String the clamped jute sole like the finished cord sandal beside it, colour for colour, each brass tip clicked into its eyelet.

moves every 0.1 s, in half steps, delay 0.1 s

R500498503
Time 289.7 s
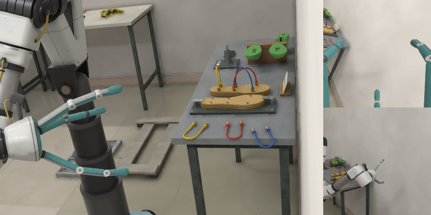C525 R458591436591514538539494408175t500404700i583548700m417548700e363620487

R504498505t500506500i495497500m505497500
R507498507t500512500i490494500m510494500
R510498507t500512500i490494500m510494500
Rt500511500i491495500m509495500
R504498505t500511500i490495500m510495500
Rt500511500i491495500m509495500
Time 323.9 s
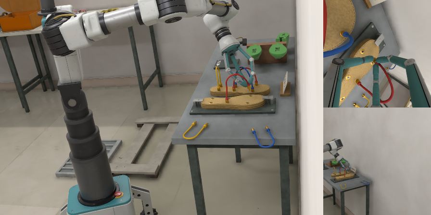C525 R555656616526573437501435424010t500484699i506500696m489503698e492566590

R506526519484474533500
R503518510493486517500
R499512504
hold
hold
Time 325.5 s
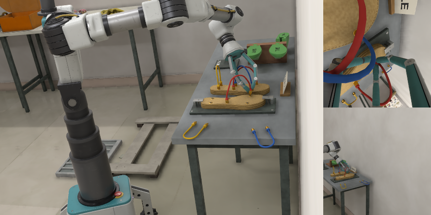C525 R557663619523570433524429434010t500484699i506500696m489503698e493573601

R496504499
R497504498
R498504499i489498496
R497506500
R498506503
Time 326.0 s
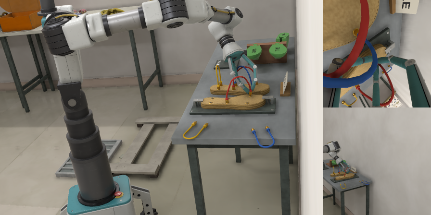C525 R556664618524570433523428434010t500484699i506502696m488503698e493574601

R498506503
hold
R498504503
hold
Ri489495496
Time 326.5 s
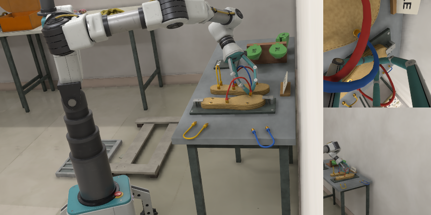C525 R556665619524570432523428434011t500484699i505504696m488505698e493574602

Rm512495496
Ri489494495
R497502500502500501500
R496504502505500503500
R496504502511500505500
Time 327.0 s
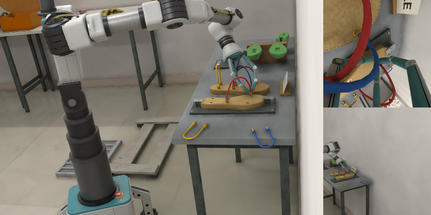C525 R556665619524570433523428434011t500484699i506504696m488505698e493574602

R497506500517500507500
R500506497526500508500
R501506491534500511500
R501506491532498510500
R500506493521500508500
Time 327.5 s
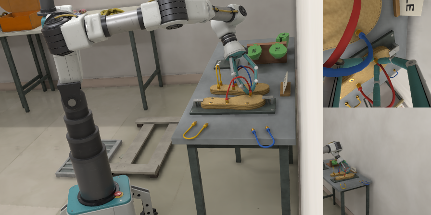C525 R556665619520581444527441424011t500484699i506505696m488505698e493573595

hold
hold
hold
R498506499509498504500i491495497m509496497
R498502496519498508500i497498499m503499499
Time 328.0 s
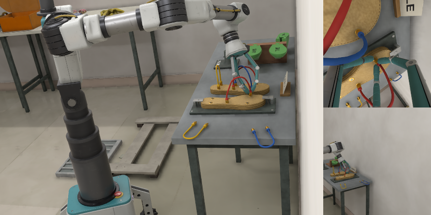C525 R556665619518585450528447420011t500484699i506505696m488505698e492573589

R500498493529500511500i501500500m499500500
R501494488535500513500t500499500
R501490488540500513500
R500486486540500513500
R500484486537500514500
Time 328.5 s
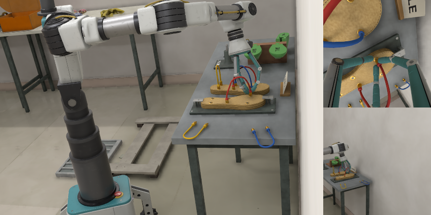C525 R556665619511595470532468411014t500483699i508504696m486505698e491573578

R500486486532500510500i499502500m501501500
R500488490521500508500
hold
Ri498501500
hold
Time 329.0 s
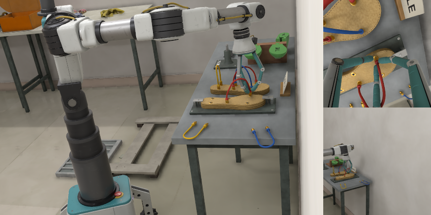C525 R556664618505599487533486407014t500483699i508506696m487506698e488575567

Ri499500500
hold
R497498500t500504500i507502503m502500501
R496498499
Rt500504500m503500501
R496498499t500504500m504499500
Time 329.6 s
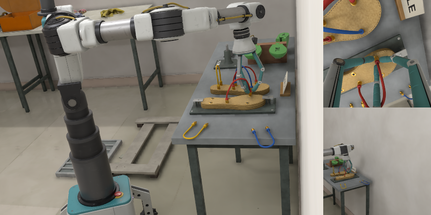C525 R556664618505599487533486407015t500486699i512507699m488506699e488575567

Rt500504500m504498500
Rt500504500m504498500
R497500500t500501500i499499500m501499500
Rt500506498i492496498m507496497
R498504503t500508497i489494497m510494496
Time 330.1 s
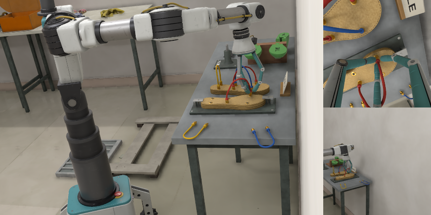C525 R556664617505599487533486407011t500490700i514508699m491505700e488575567

R498508503t500508497i491495497m510494496
R498512503t500509497i490494496m512493495
R498516503t500509497i489493496m513492495
R498520503t500510497i487492495m515491494
R498522503t500511496i485491494m516490493
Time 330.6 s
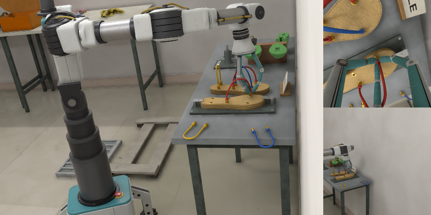C525 R556664618505599487533486407006t500493698i510506699m493505699e488576567

R498522503t500512496m517489493
hold
Rt500511496
hold
hold
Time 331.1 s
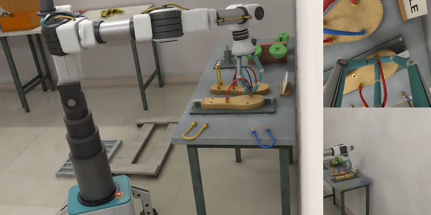C525 R556665619505599487533486407005t500494698i511506699m493505698e488577568

R497520498t500513495i482489492m519488492
Rt500514495i481489492m519487491
R495522497m520487491
hold
R495524497
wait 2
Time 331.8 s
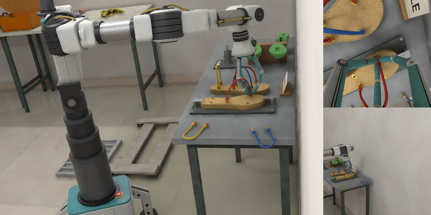C525 R555666618505599487533486407005t500494698i510507698m493505698e488577568

R496506499t500511496i483490493m517489493
R496496499t500502499i492495497m507495497
R496486499t500492501i502500500m495502500
R496472499t500488501i505503501m491504501
R494444501504502501500t500489501i505503501m490505501
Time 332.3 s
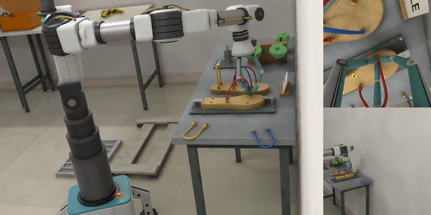C525 R555666618505599487533486407008t500491698i511506698m492505698e488577567

R494414498508504499500t500495501i504503501m494503501e487462476
R494390491518508498500i501501501m499501501e478454455
R492374480528510498500t500501500e470460435
R490374459536512498500m501500500
R491384437537514499500
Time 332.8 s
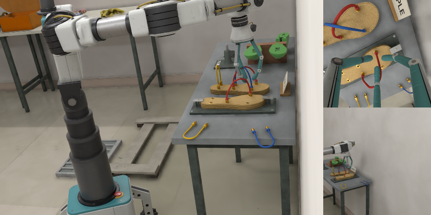C525 R555648617506600495530494405025t500481700i516510700m484509700e485569560

R487416408539514500500
R485450386540514502500
R483492371539514503500
R486522368539514503500
R486546370538514505500
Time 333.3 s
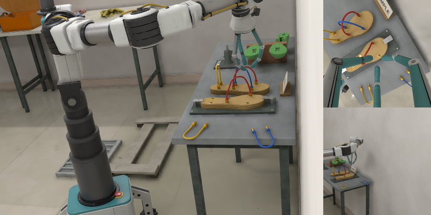C525 R553633600507597523520522404024t500482699i516510700m484509699e471570537

R487562376538512505500
R485574382538512505500
R486582388538512505500e451556458
R487590393540512506500
R489596401539512508500
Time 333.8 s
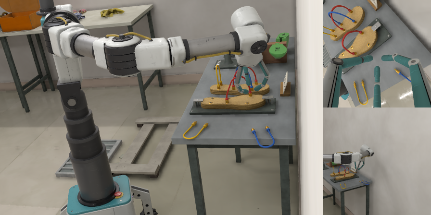C525 R550645575507587549510548413024t500482699i516510700m484509699e457583522

R491602413539512508500
R491600425537512509500
R492590443536510508500
R494576459533510509500
R493554478525506506500
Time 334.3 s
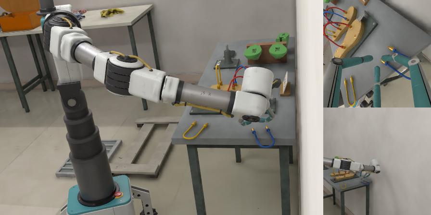C525 R548665558506570571500572430024t500482699i516510700m484509699e456597523

R494532491517504504500
R494512501509502501500
R495502504
hold
hold
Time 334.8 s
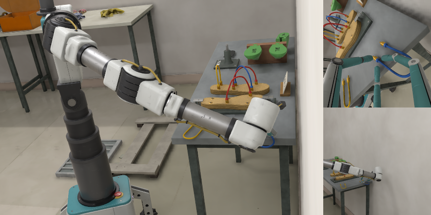C525 R548672555507560580495580440024t500482699i516510700m484509699e461607531

hold
hold
hold
R491496506
hold
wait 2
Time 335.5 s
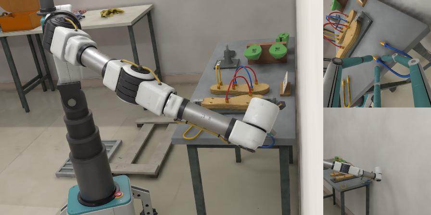C525 R548672555507560580495580440024t500482699i516510700m484509699e460606530

hold
R495498514t500502499i496497498m503498499
R493500524t500509497i487492495m511493496
R492502529t500502500i496497499m503498499
R493506527t500508498i489494496m511494496
R495508521499500502500t500496502i507504503m494504503
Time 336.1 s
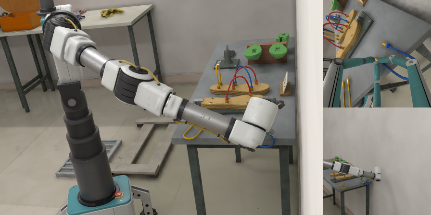C525 R548673558507560580495580440007t500488697i507504697m492505697e459606529

R495508514
R496506509i510507504m491506504
Ri504503501m497502501
Ri501501500m499501500
R495500504
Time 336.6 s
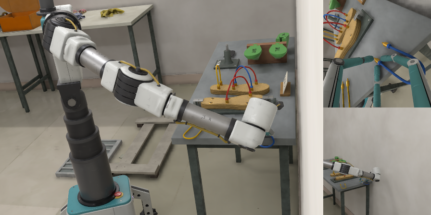C525 R548675560506560579495580440019t500484699i514508700m486508700e459607529

Rm499501500
R495498504
hold
hold
Ri486493495m514493495
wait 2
Ri491500497m509499497
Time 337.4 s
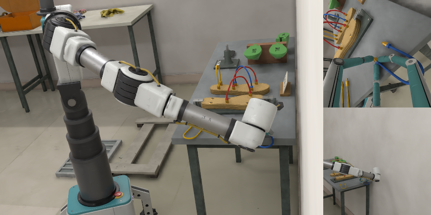C525 R547675560506561579495580440011t500484699i510502697m490503698e459607529

Rm509500497
hold
Ri491499497
hold
hold
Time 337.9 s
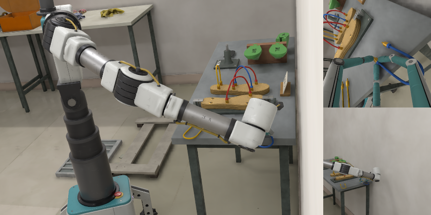C525 R548675560506560579495580440012t500484699i510503697m490503698e459607529

R495490504495498494500
R494480505489498488500
R489462512477496477500
R483444520466492469500
R479430534456490462500
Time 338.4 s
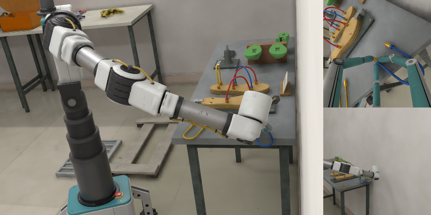C525 R547672561510566574502575433012t500484699i510503697m490503698e454603524

R474426548452488461500
R470430560449486461500
R469436569448482463500
R471442575448480466500
R474448579446480469500e500464497
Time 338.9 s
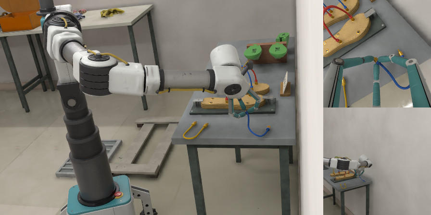C525 R543660570525584548526542413012t500484699i510503697m490503698e440588512

R478454583445480471500e520470509
R481460587442480474500e546474525
R487466588442478479500e565476536
R493472590439478482500
R501478589438480483500
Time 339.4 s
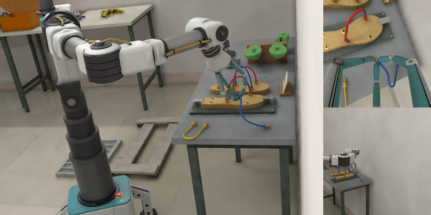C525 R540652586537592516544498410012t500484699i510503697m490503698e445582514

R507484591437480485500
R518496589438480488500
R528510581437480492500
R533528565439482496500
R533540547445484498500
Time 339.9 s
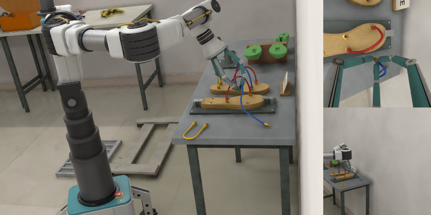C525 R544652601544588481555457429011t500484699i510503697m490503698e469577534

R522546528457488499500
R514544512471492499500
R505532503
R502520501493498500500
hold
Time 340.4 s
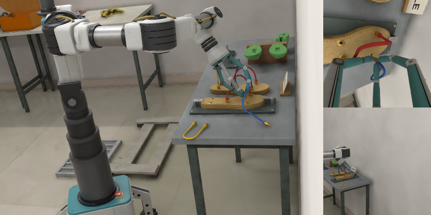C525 R549660604547580463560441446011t500484699i510503697m490503698e481579551

hold
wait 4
R500498500
hold
hold
R497498500
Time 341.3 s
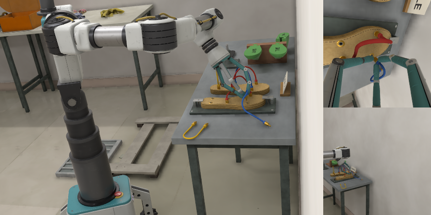C525 R549661604547580463560440447011t500484699i510503697m490503698e482579552

hold
hold
R495504504493500495500
R494508505489500492500
R494510505
R498506503
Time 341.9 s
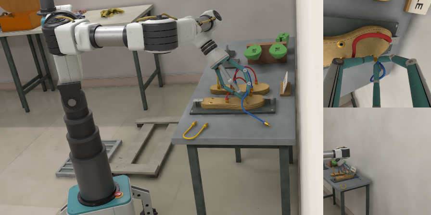C525 R549662604548578460558437449011t500484699i510503697m490503698e482580553

R498504499
R498504499498500499500
R498504499
R500504500
hold
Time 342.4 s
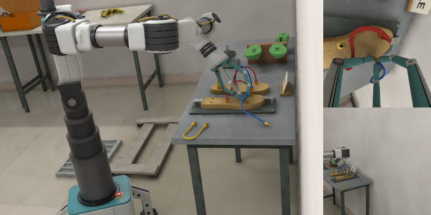C525 R549664604549576458558435450011t500484699i510503697m490503698e483580555

R497504500
R496504502
R496504502
R496504502
hold
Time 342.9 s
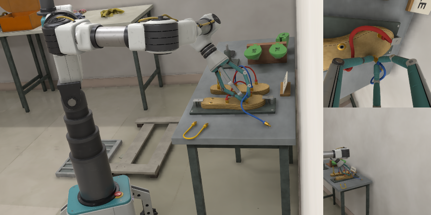C525 R549664604549576458557435450012t500484699i510504698m490504698e483581555

hold
hold
R497502500503500502500
R497504500505500506500
R497506500509500511500
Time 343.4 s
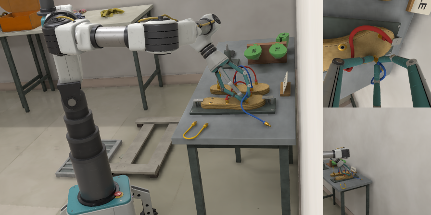C525 R549664604549577459558436449012t500484699i510505698m490505698e483581555

R498506499513500516500
R501506496518500523500
R506506492522500525500
R506506492518500520500
hold
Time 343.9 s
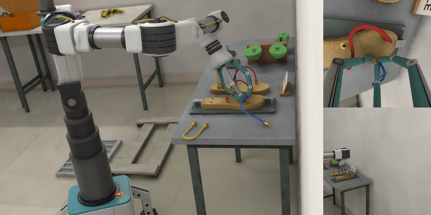C525 R549665604538587468565450443013t500484699i510505697m490506697e481581551

hold
hold
hold
R498502499506500509500t500499500i507504503m493504503
R501496496513500516500i508504503m492504503
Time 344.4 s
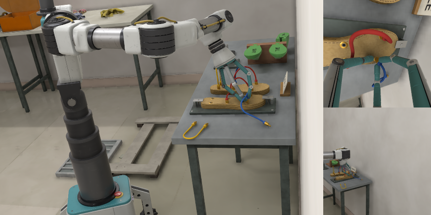C525 R549665604536589471567454441013t500484699i510506697m490506697e480582550

R506492492522500528500i508504503m492504503
R510484490526500533500i502501500m498501500
R511480491529500532500i499499499m501499499
R513482492525498527500i498499499m502499499
R509488494516498519500
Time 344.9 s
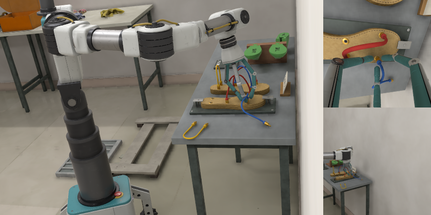C525 R550664603517598486574478436023t500483699i516509699m484509700e479583547

hold
hold
R498496503
hold
hold
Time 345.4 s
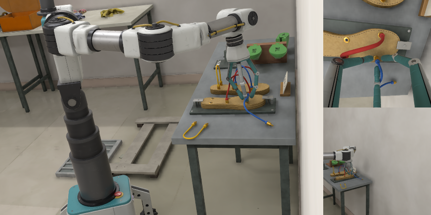C525 R550664603511599491575486436023t500483699i516509699m484509699e479583547

Rt500505500i496498500m504498500
hold
Rt500505500i496498500m504498500
Rt500505500i496498500m504498500
Rt500505500i496498500m504498500
Rt500505500i496498500m504498500
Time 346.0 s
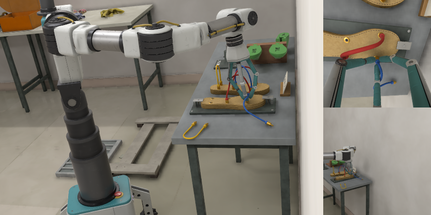C525 R550664603511599491575486436010t500490700i510506699m490506699e479583547

Rt500502499i497498499m503498499
Rt500508497i490494496m510494496
Rt500513495i483490493m517490493
Rt500515495i481489492m519489492
Rt500514495
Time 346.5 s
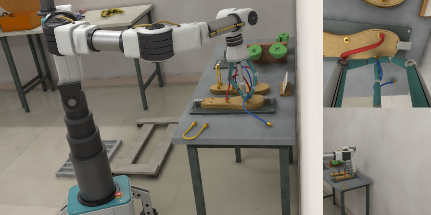C525 R550664603511599491575486436006t500493699i509505699m491505699e479583547

hold
hold
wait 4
R497500500
R497504500
R497508500
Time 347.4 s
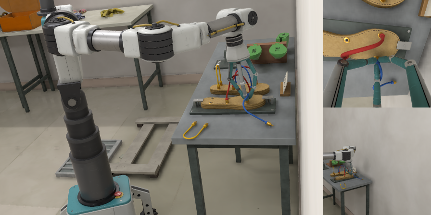C525 R550664603511599491575486436005t500493699i509505699m491505699e479583547

R496512502
R496518502
R496522502
R496524502
hold
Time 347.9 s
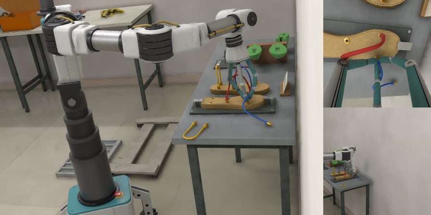C525 R550664603511599491575486435005t500494698i509506699m491506699e479584547

hold
hold
R497516500t500515495i480487491m521488491
R496516499t500515494i479487490m522487490
hold
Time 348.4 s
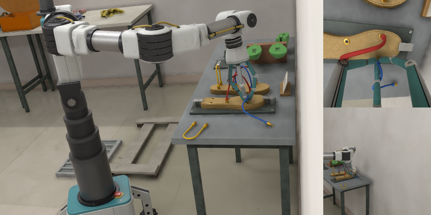C525 R550666604511599491575486436005t500494698i508506699m491505699e479584548

R496518499
hold
R496518499
hold
hold
R496506499t500512496i482488492m519488492
